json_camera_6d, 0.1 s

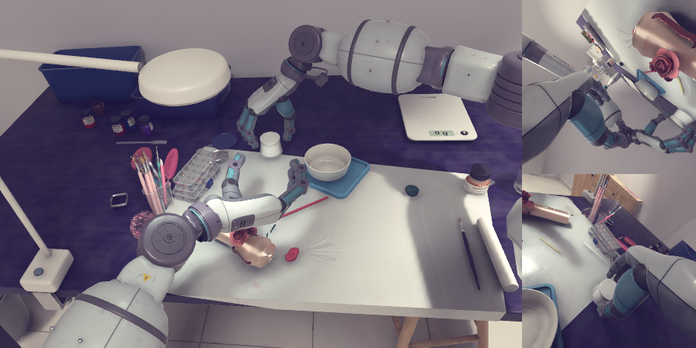R 24 -94 1081, 9 75 65, -98 17 -5, 65, tips 21 15 153, 30 101 155, 6 101 154. L 9 -12 796, 19 -72 67, -98 -20 6, 83, tips 21 -6 153, 30 -109 154, 6 -110 154. Camera 687, -9 -75 -65
{"right": {"position": [0.024, -0.094, 1.081], "rotation": [0.152, 0.635, -0.758, -0.984, 0.170, -0.055], "gripper": 0.065, "thumb": [0.021, 0.015, 0.153], "index": [0.030, 0.101, 0.155], "middle": [0.006, 0.101, 0.154]}, "left": {"position": [0.009, -0.012, 0.796], "rotation": [-0.093, 0.668, 0.738, -0.977, -0.205, 0.062], "gripper": 0.083, "thumb": [0.021, -0.006, 0.153], "index": [0.030, -0.109, 0.154], "middle": [0.006, -0.110, 0.154]}}

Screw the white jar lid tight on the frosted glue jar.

{"right": {"position": [0.024, -0.096, 1.079], "rotation": [0.150, 0.634, -0.759, -0.984, 0.169, -0.053], "gripper": 0.062, "thumb": [0.021, 0.018, 0.153], "index": [0.030, 0.098, 0.155], "middle": [0.006, 0.099, 0.154]}, "left": {"position": [0.009, -0.012, 0.796], "rotation": [-0.093, 0.668, 0.738, -0.977, -0.205, 0.062], "gripper": 0.083, "thumb": [0.021, -0.006, 0.153], "index": [0.030, -0.109, 0.154], "middle": [0.006, -0.109, 0.154]}}
